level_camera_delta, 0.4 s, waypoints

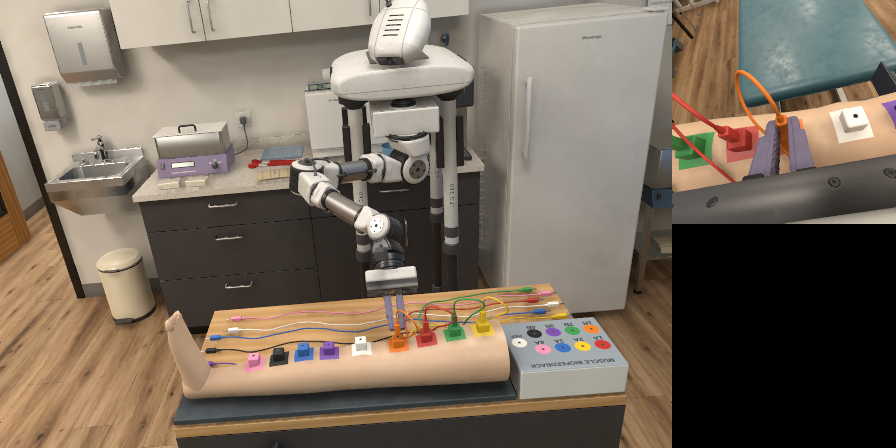R 65 693 973, 2 64 -77, -100 1 -1, 11. Base. Camera 1712, -4 42 91, 100 9 0

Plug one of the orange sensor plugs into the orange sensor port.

R500526496504500501489 B500500500
